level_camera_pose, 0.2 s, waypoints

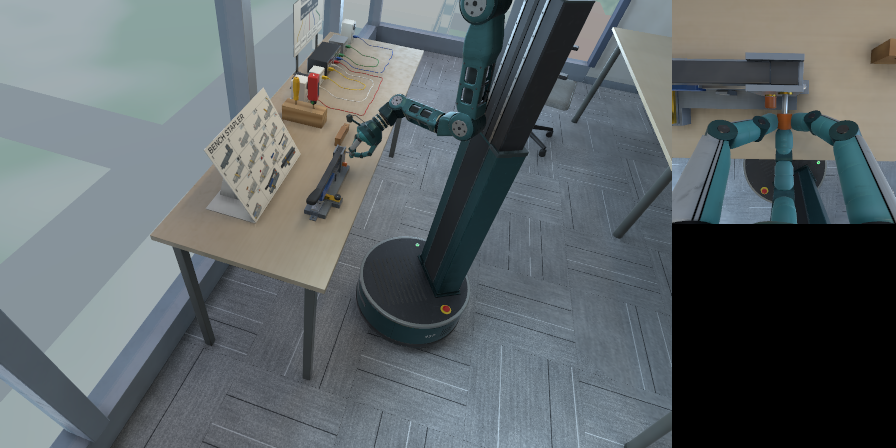R 137 927 1256, -38 92 12, 69 20 70, 7, tips 0 -15 152, 14 8 152, -4 2 147. Base. Camera 1024, 5 72 69, 100 -7 0
R534732564462592512569520570007t500500500i500500500m500500500 B500500500

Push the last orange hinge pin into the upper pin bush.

R531732565462592512569520570000t501508496i490491494m501499499
